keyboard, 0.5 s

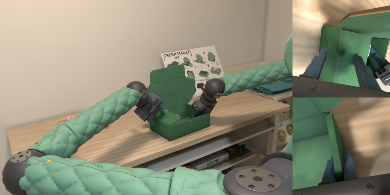R 212 543 1256, -31 82 48, 84 0 54, 9. L 22 489 1137, 39 76 52, 70 -61 37, 54. Base. Camera 566, -2 33 95, 100 5 0

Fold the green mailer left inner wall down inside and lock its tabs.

R> d1 x2 L> d7 f2 w5 k6 q1 j8 x3
